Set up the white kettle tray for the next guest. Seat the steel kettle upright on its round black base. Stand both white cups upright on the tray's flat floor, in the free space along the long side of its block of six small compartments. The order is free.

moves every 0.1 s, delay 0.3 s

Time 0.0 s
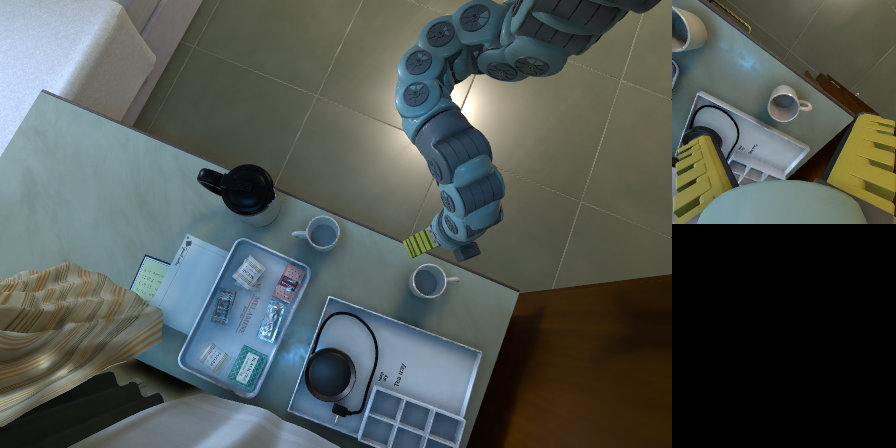C578 R549702286499600500593501538087e531649323

hold
R499501499500503500500
R499503498499507500500e504507501
R499504496499512500500
R498505495499516499500
R497506494499519500500
R497506494499519500500
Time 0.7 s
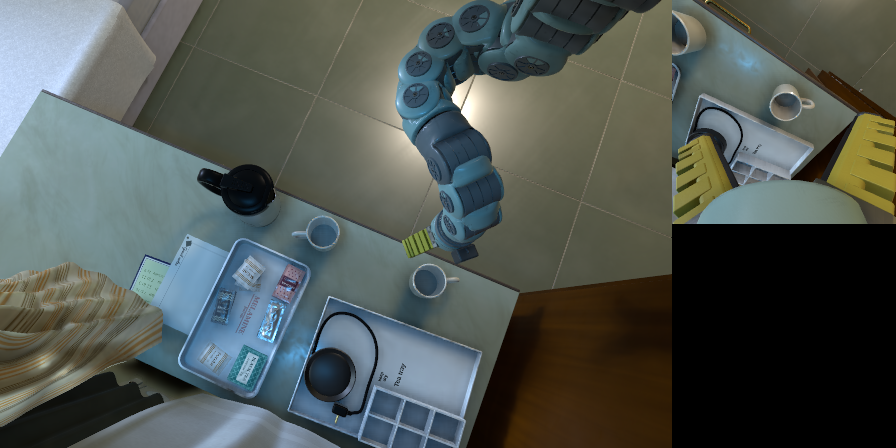C578 R549703286500600499596501529087e533651324

R498505493500519500500e500503494
R496505493501519500500e498501492
R497506493501519500500e497499490
R497506493502519500500e499500491
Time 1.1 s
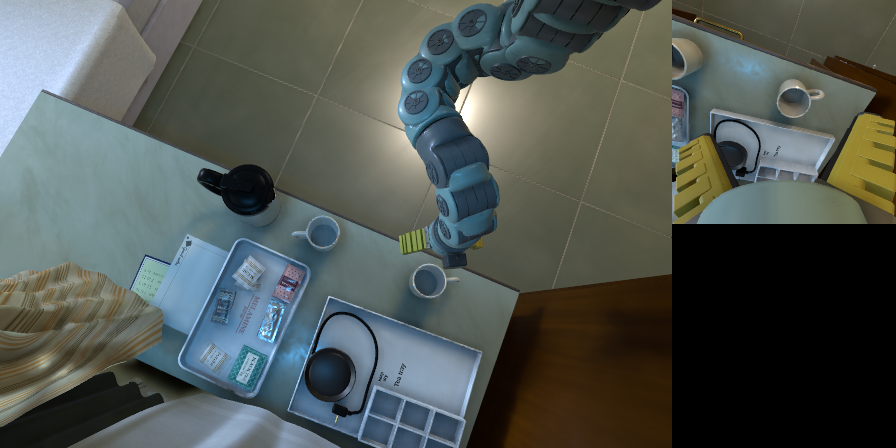C578 R548706283500600498600500502087e533653322

R497505493502519500500e501503490
R497505493503519499500e501504490
R498506493503518499500e499501488
R498505492503518499500e499500488
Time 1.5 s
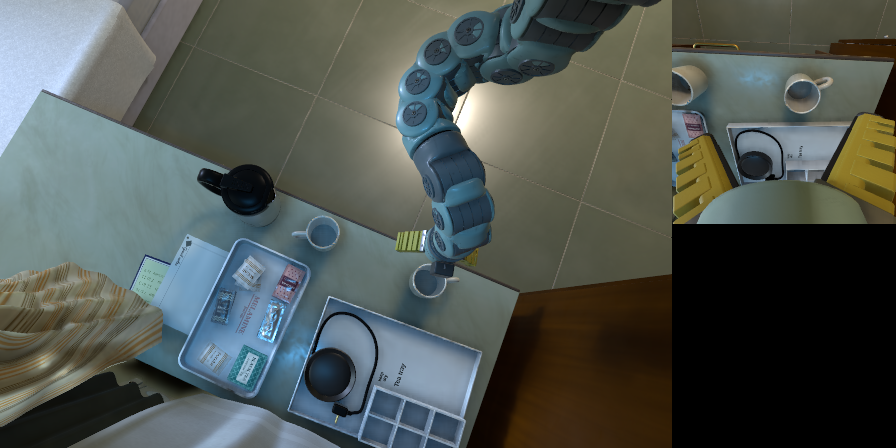C578 R546708280500600501596500474087e533654318

R497505493504519498500e498500488
R497504493505518497500e498499487
R496504493505518497500e498500488
R497504493504518496500
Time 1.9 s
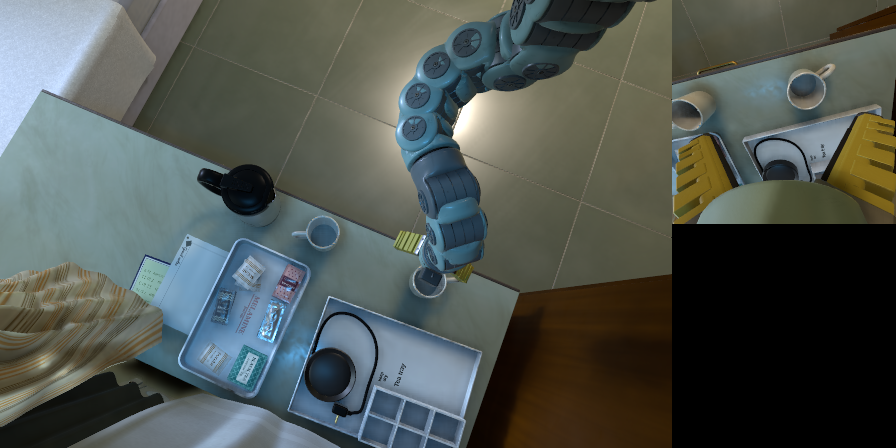C578 R545711277503600506586500449087e533654313

R497505493505518495500
R498505493505517495500e498500489
R497504493505517495500e497498490
R497503495504518494500e496499493
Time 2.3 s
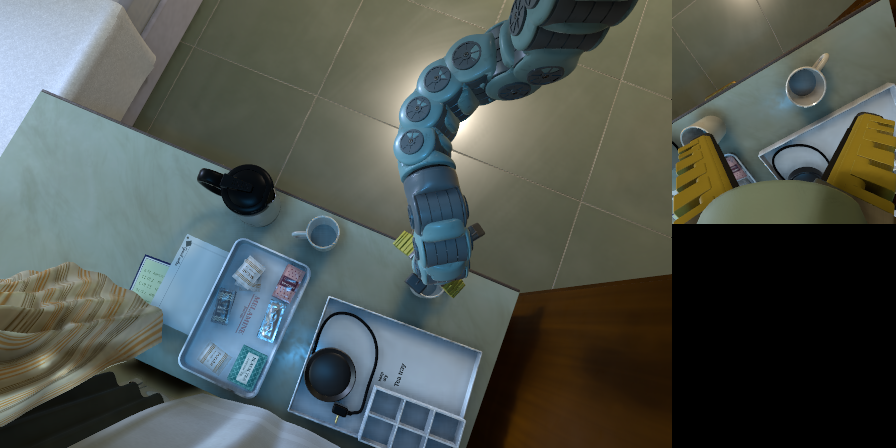C578 R544713274512599511569500428087e532656308

R499501495504518493500e497502495
R499501496503517494500e497502497
R499500496503517494500
R499500498503518493500
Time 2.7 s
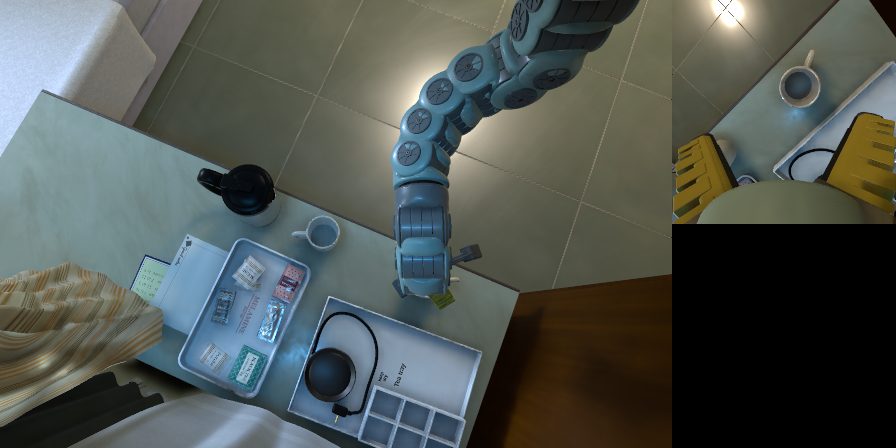C578 R543714271524596514548500412087e531655305

R499499499502518492500
R499498500501517492500
R500497500501517492500
R500496500501517492500
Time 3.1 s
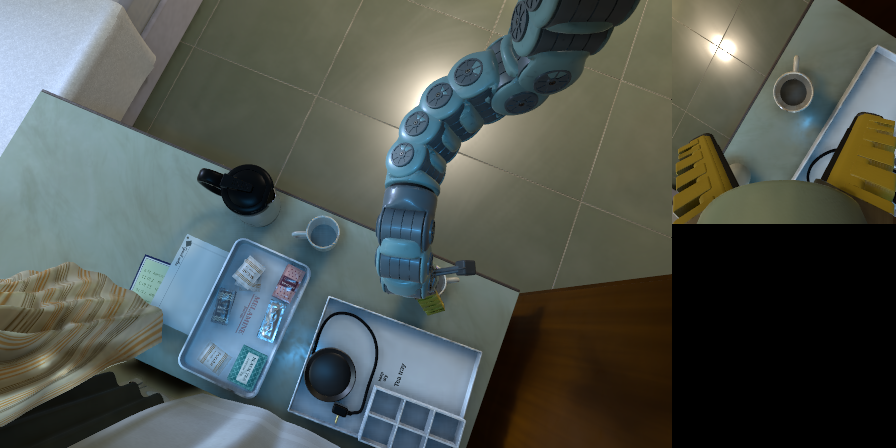C578 R543714270537593509524500403087e529656305

R501495501500517492500
R500495502500517492500
R501495503499517492500
R501494502499518492500
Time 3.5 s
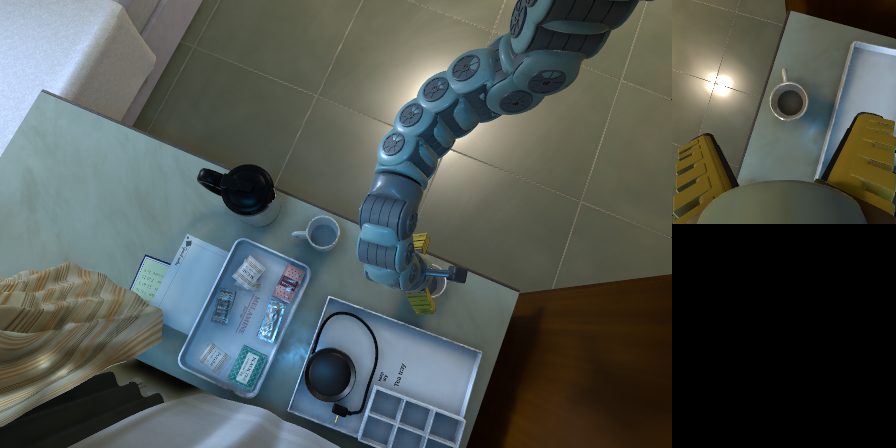C578 R543712270548587500500500400087e526657310

R502493503498518492500
R501492503497518491500
R502492505497517491500
R502492505497517492500
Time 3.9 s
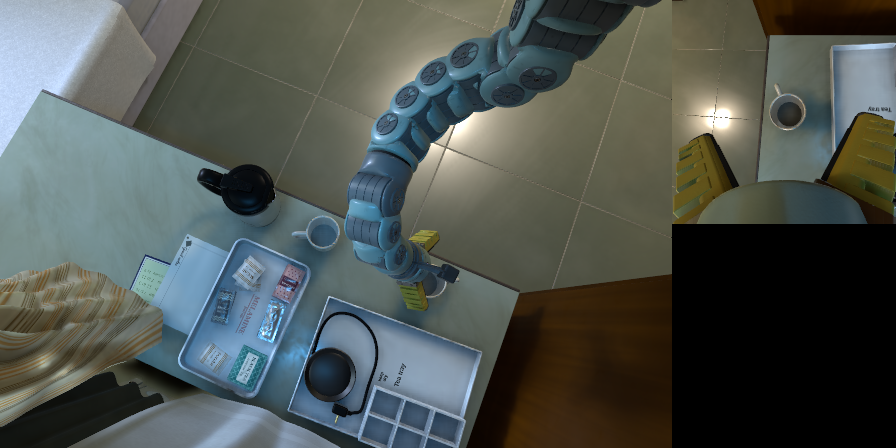C578 R543710271556581485474500403087e525659318

R502491505496517493500
R501490505495517493500
R502492505496514494500
R501494504497511495500
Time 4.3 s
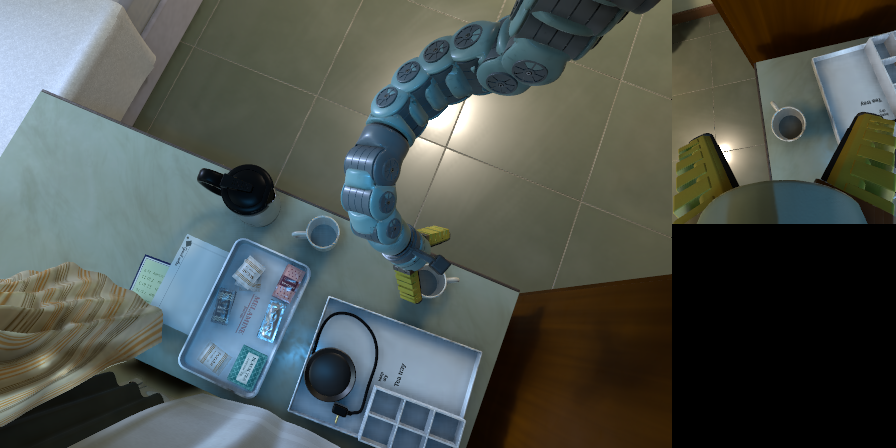C578 R544706273559573467451500413087e525661330

R501496502498506497500
R500498501499503499500
R500500500
hold
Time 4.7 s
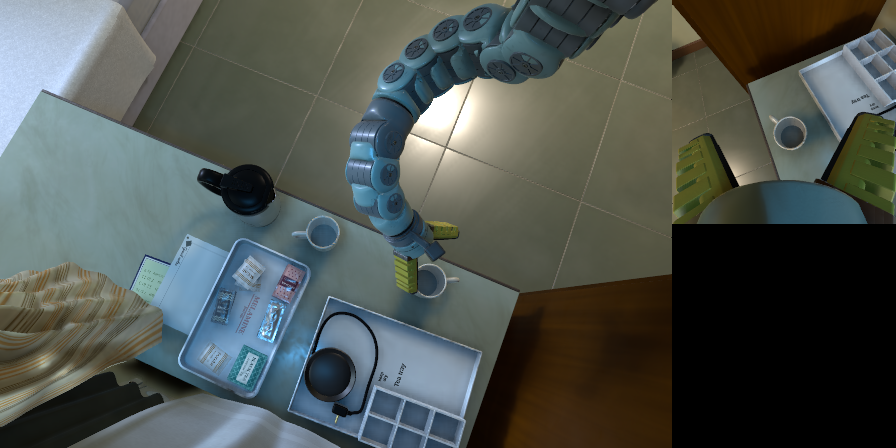C578 R544703275558568454437500422087e528661338

hold
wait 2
R500504500e501506500
R500511500e501513500
R500518500e500519500
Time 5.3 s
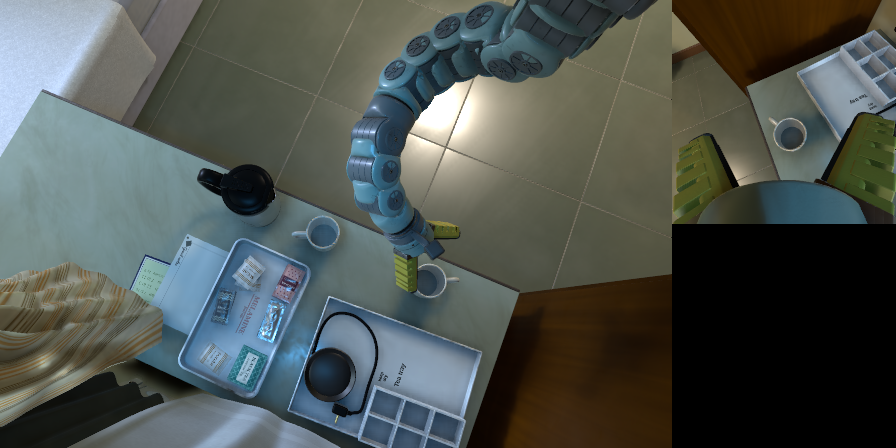C578 R544703275557567453437500423087e528661338

R500523500e500523500
R500528500e501526499
R500529500e501526499
R500525500e501524500
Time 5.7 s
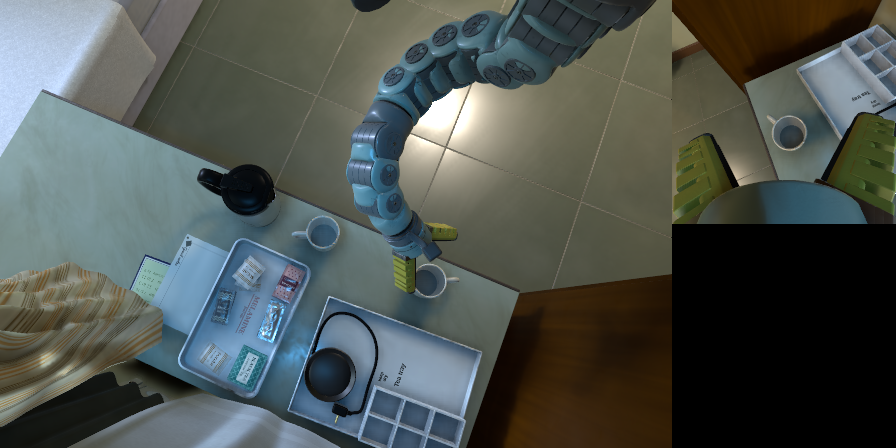C578 R544710275557567453437500423087e528669338

R500522500e500522500
R500521500e500521500
R501520500e500521500
R500520500e500521500
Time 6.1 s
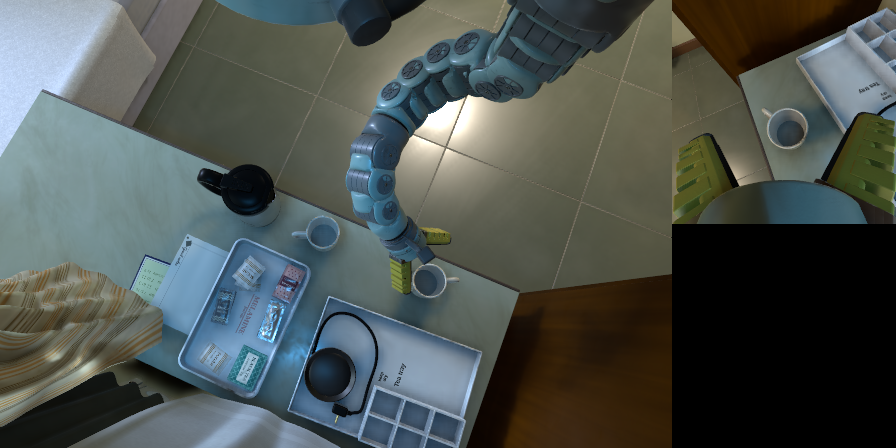C578 R544721275557567453437500423087e529679338

R500521500e500521500
R500521500e500521500
R500519500e499520500
R500514500e498517501
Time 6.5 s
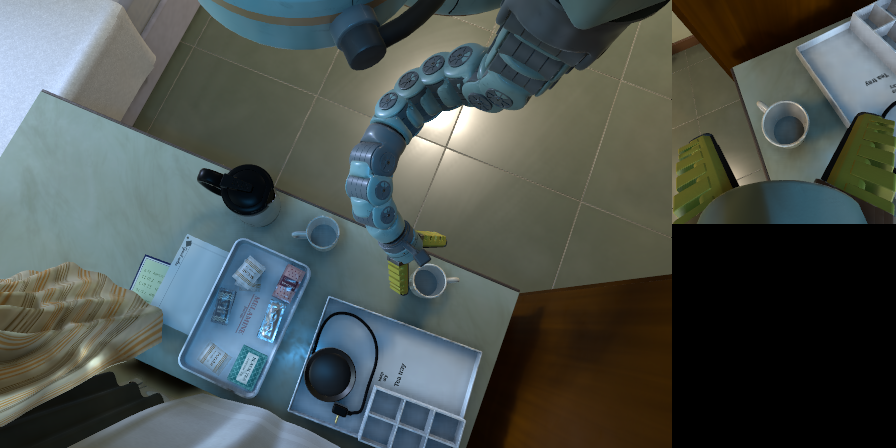C578 R544730275557567453437500423087e529688338

Re499510501
hold
hold
hold
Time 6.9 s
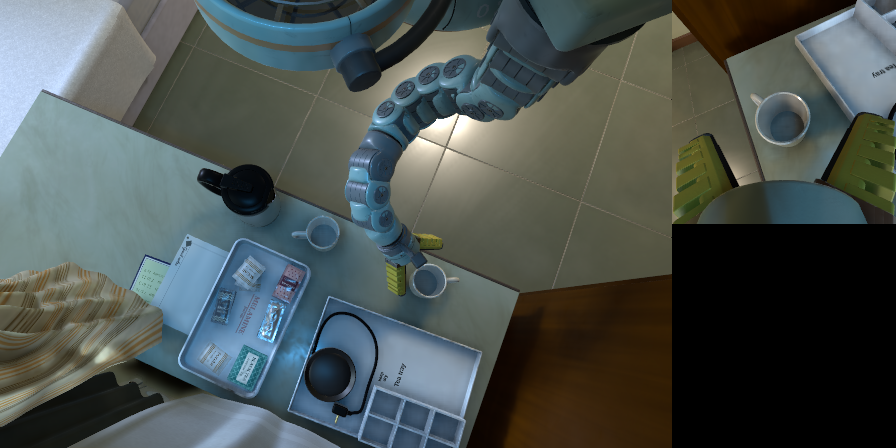C578 R544736275557567453437500422087e528695338

hold
R500501500
hold
hold
hold
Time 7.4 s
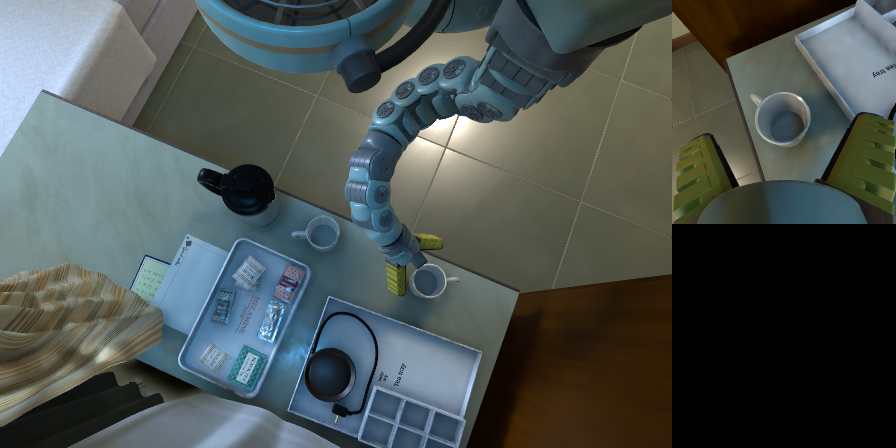C578 R544736275557567453437500423087e528695338

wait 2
R501508501498500498500
R504517502496500496500
R511525497497500496500
R516528490
R518524487499500500500
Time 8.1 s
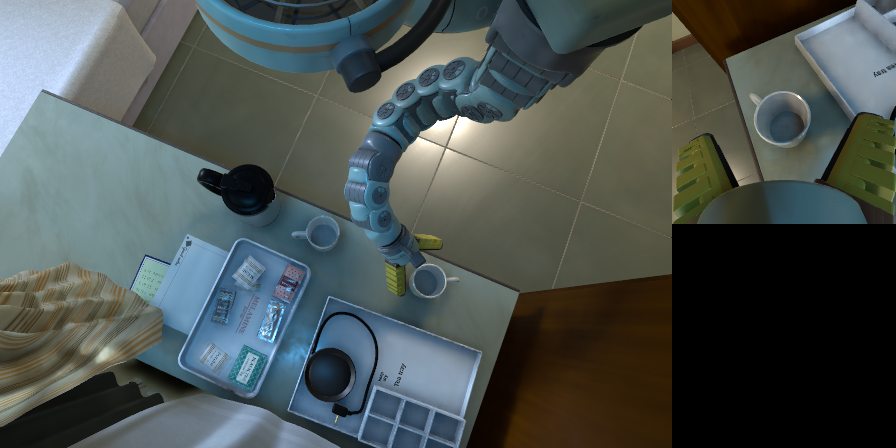C578 R545739275559564452437500423087e530697338

R516519489
R511514491
R507509493
R504504496
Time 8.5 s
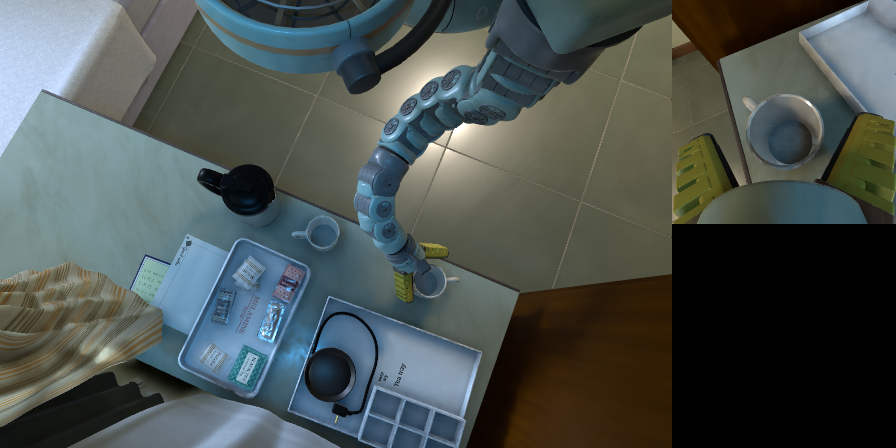C578 R552750271561562451437500422087e535704333

R502502499
hold
R500500501501500500460
R500500501500500500460
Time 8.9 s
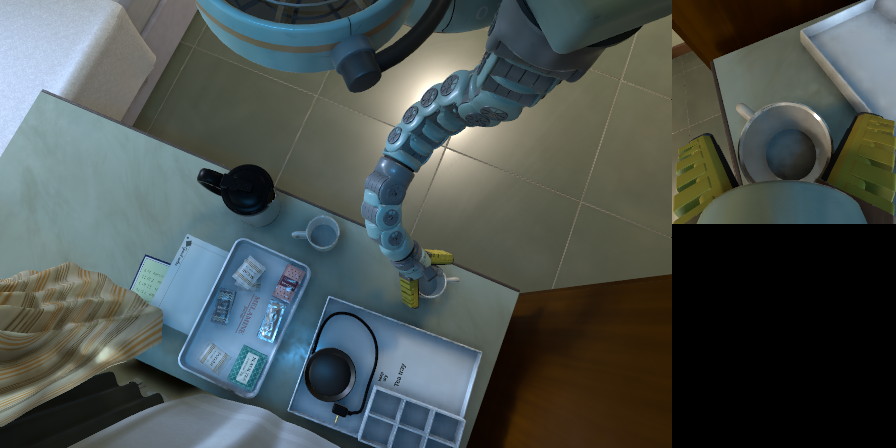C578 R554752269560562450437500423087e536705331

R500500500500500500460
hold
hold
R500500500500500500460
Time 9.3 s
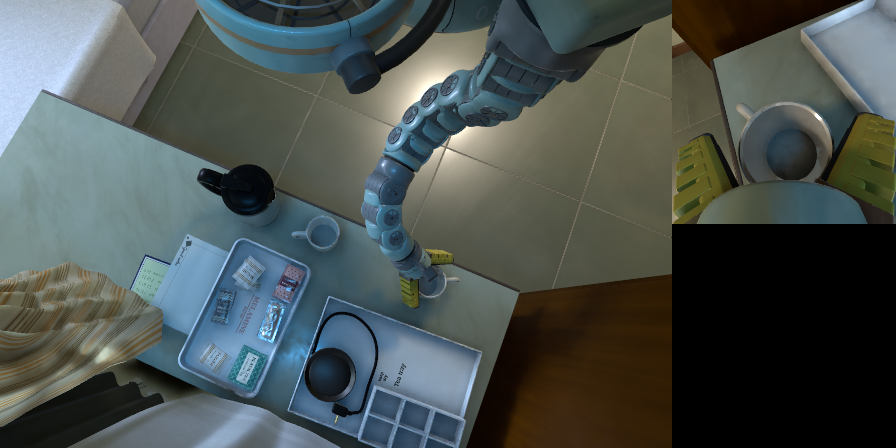C578 R554752269560563450437500423087e536705332

R500500500500500500460
R500500500500500500490
R500500500500500500490
R500501500500500500490
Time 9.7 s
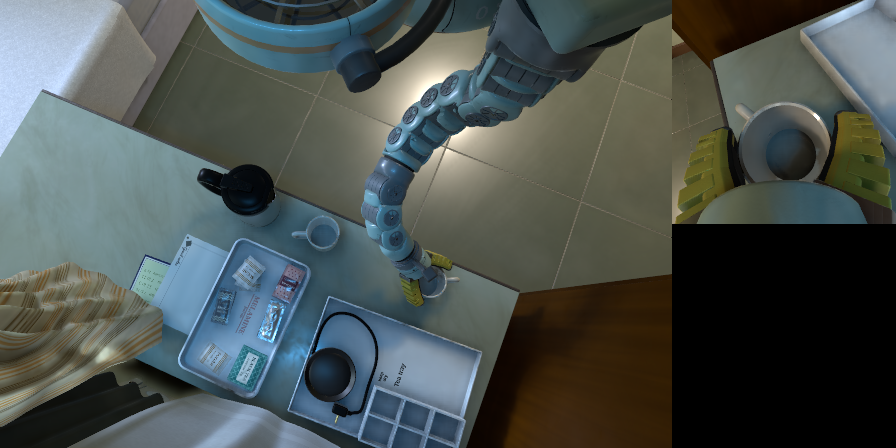C578 R554752269560563451437500423070e536705331

R500498500500500500490
R500488500500500500490
R500475499
R501471499
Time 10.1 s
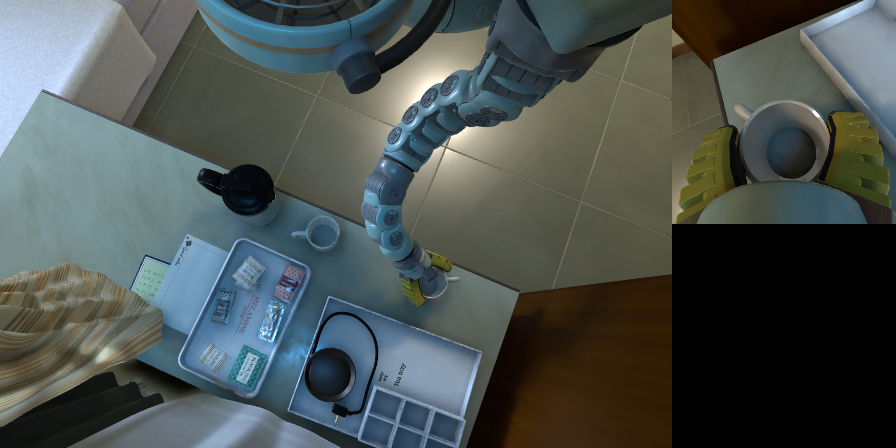C578 R554752269560563451437500423069e536705331

R500475500
R500484500
hold
R500499499
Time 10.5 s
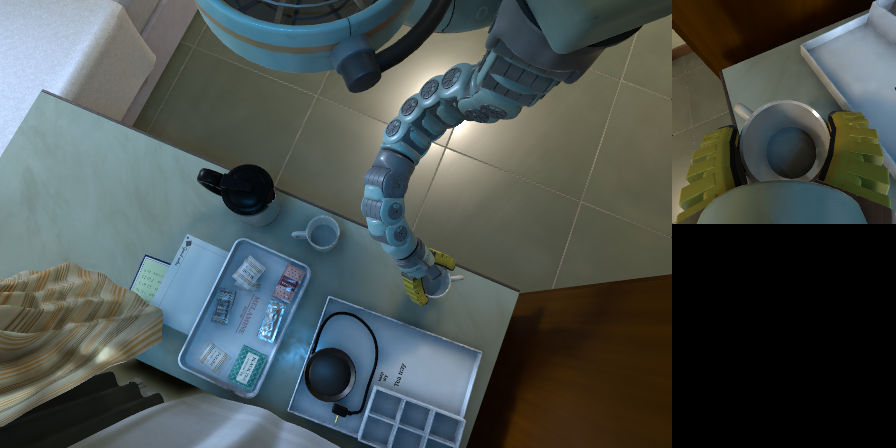C578 R554741269560563451437500423068e534701334

hold
hold
hold
R502496488500502500500
R504492474500504500500
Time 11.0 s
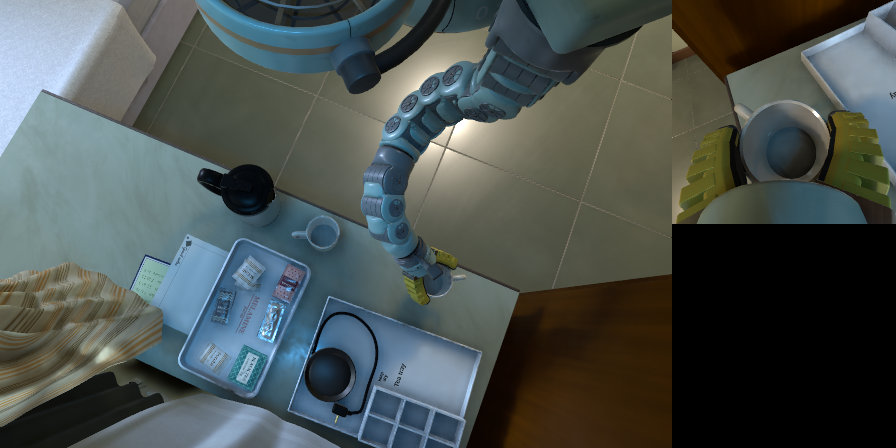C578 R554740269560563451437500423068e534700334

R506488460500506500500
R508487453500508500500
R509487449499509500500e503496462
R509488447499511500500e505494461
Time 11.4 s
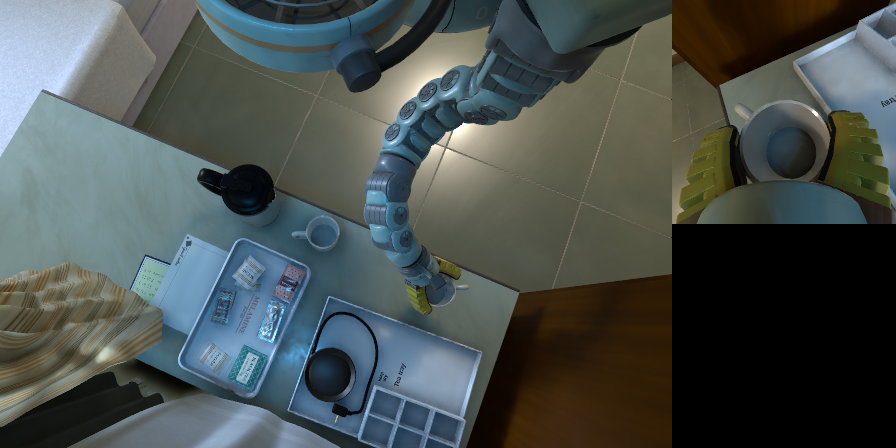C578 R555737260558563448433500426068e534700327

R510494448500513501500
R511500449500516501500
R513513456500517500500
R511526465500516500500
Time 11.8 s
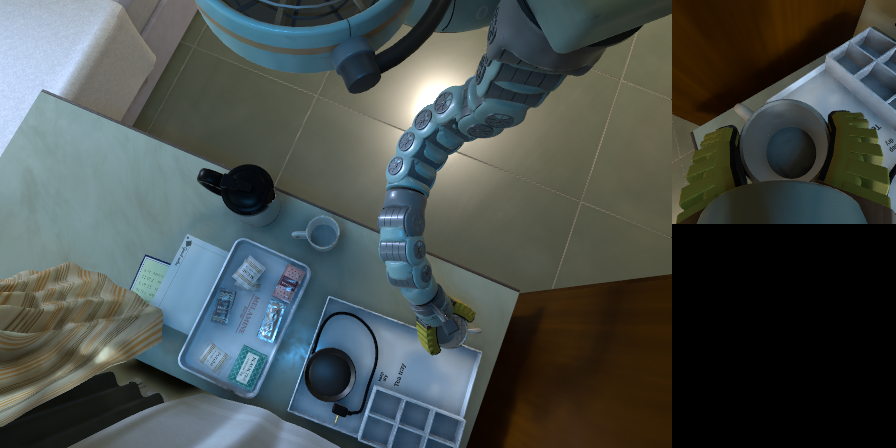C578 R560733238550562440423500437068e537698311

R507534480500511501500
R502535492
R499529499
R499521502501501501500
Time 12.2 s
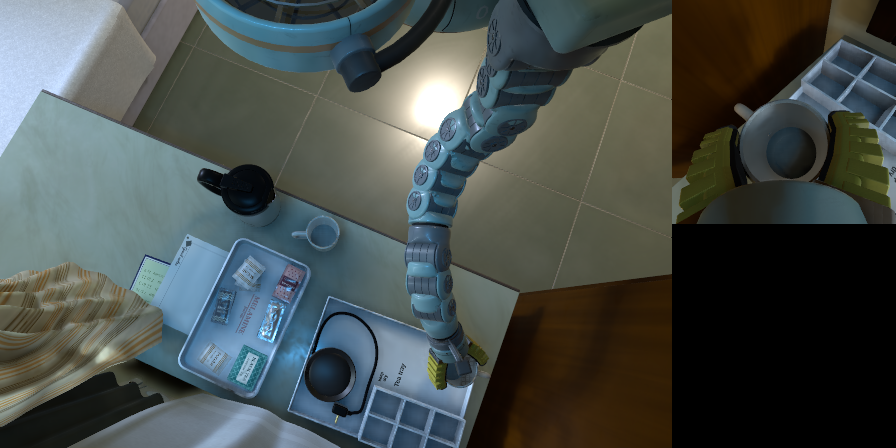C578 R565742222537562431412501453068e547701299

R499510501
R500503500
hold
hold
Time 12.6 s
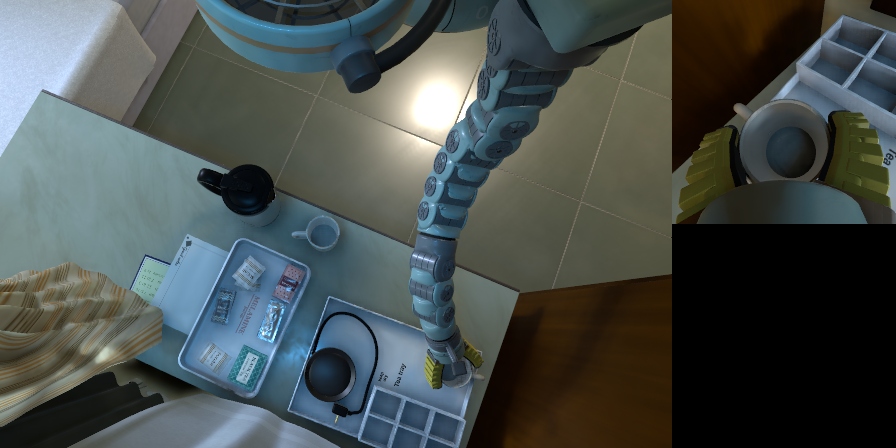C578 R565750222536562430411500455069e550704297

R501502500500500501515
hold
hold
hold
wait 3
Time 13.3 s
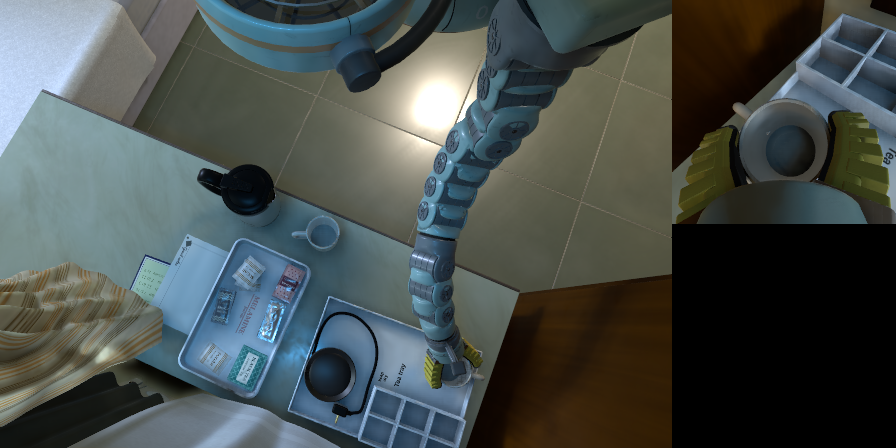C578 R565751222536563431411500455076e550704297

hold
hold
hold
R495490507
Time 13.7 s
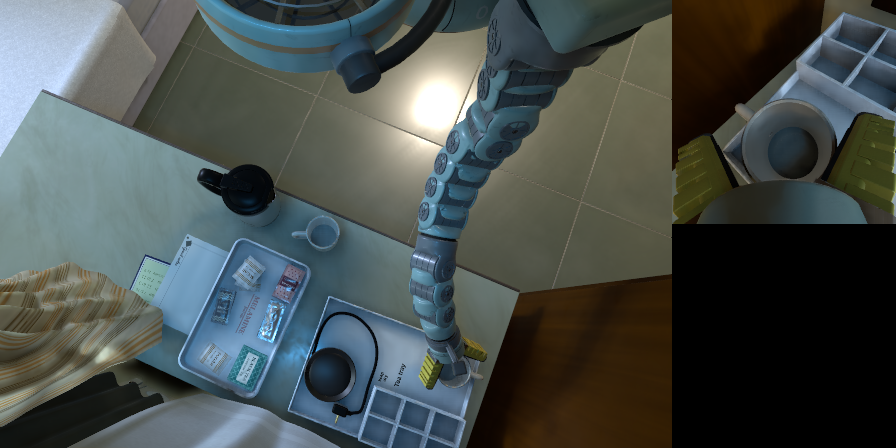C578 R565751222535563430411500455087e551704297

R490479516
R485471523500502500500e475491530
R484466526501504500500
R480466529503508500500
R474471532504513500500
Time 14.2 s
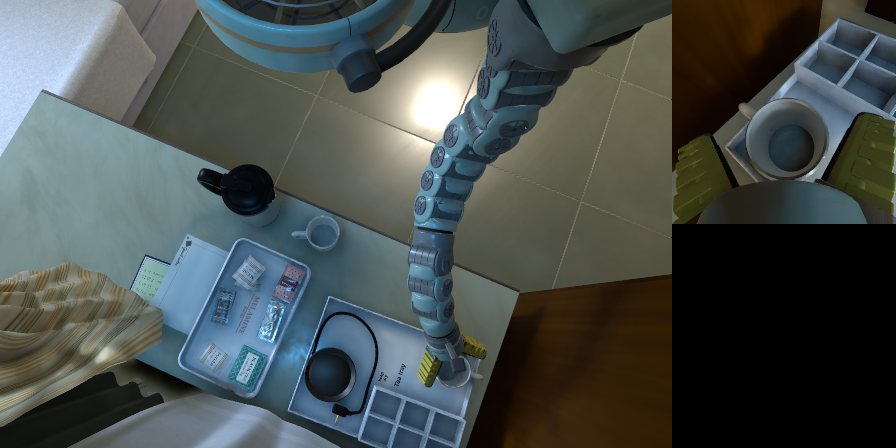C578 R562745226534563430411499455087e544702305

R471478532505516500500e487488534
R470484530505518500500e499497530
R470489528506518500500e511505526
R469491527506519500500e519509521
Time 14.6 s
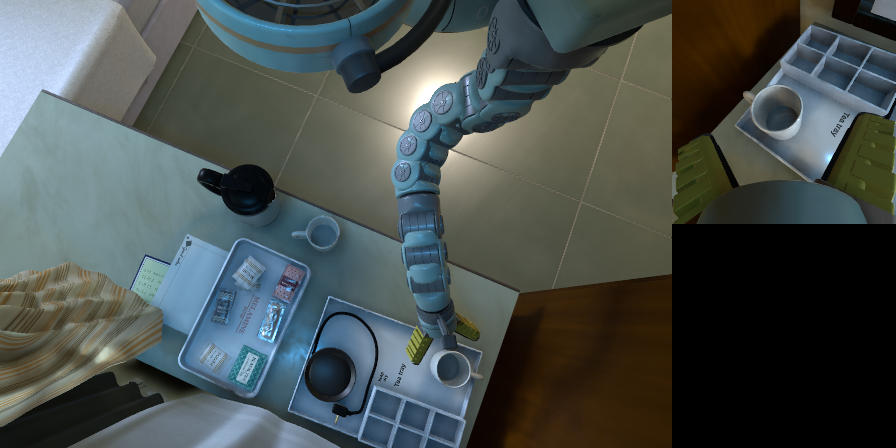C578 R552732239523566428405499469087e535695319

R468492527505519500500e522509518
R468494530504520500500e522507518
R468497534503520500500e526507518
R469498536501520500500e532507515
